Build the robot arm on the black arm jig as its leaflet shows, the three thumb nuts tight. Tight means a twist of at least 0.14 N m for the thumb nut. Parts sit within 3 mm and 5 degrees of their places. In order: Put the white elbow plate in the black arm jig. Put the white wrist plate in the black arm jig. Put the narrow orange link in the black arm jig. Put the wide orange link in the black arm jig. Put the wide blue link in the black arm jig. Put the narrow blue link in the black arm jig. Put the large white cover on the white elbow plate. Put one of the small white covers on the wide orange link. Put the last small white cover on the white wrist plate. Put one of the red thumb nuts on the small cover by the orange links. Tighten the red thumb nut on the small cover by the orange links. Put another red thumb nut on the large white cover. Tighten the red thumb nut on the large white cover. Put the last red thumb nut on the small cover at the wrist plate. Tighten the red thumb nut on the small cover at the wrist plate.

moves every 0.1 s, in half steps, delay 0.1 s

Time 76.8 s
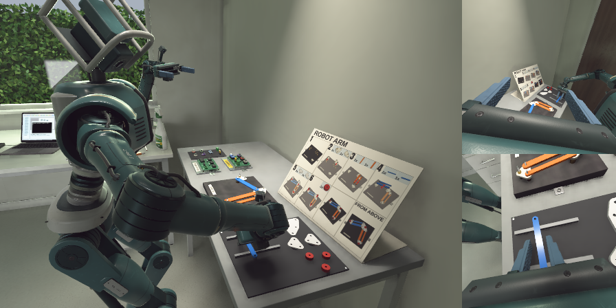C521 R516629406479576561595499533029e474554331 L452520531580507441440511420110e377585567

hold
R500500500500500498471
hold
hold
hold
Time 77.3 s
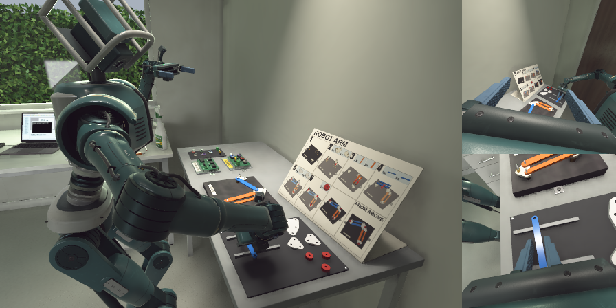C521 R516629406480576561595498533017e474554330 L452520531580507441440511420110e377585567

hold
hold
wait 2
R500484502
R501466506
R503448522500496500500
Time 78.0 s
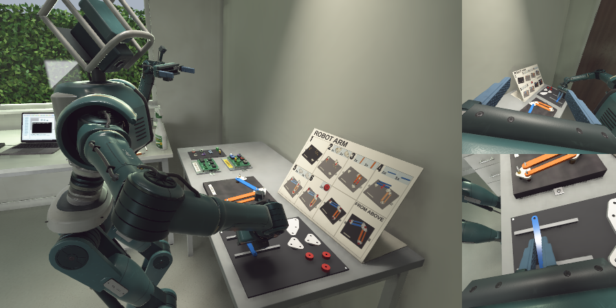C521 R516627407480576561595498532012e473554330 L452520531580507441440511420110e377585567

R507442543500492502500
R511446569500490500500
R514458589500488500500e554492548
R516474601500488500500e562492561
R517488605500488500500e564500573
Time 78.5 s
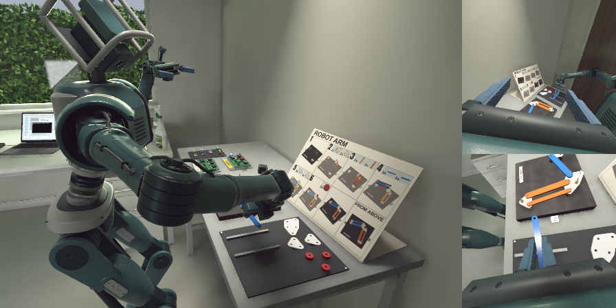C521 R518614423475576559592499540012e480551336 L452520531580507441440511420110e377585567

R515496607500488498500e564504583
R515500609502488498500e556506586
R517502607502488498500e551508591
R517500607500488500500
R517500607500488500500
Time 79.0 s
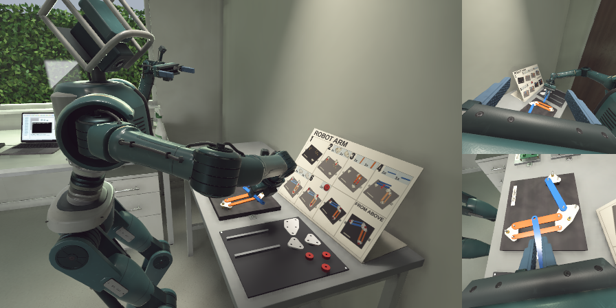C521 R522614451468576556586499551012e496552358 L452520531580507441440511420110e377585567

R515500607500488498500
R515504605502488498500
R515506603502488498500
R515512591500490498500
R512518575500494498500
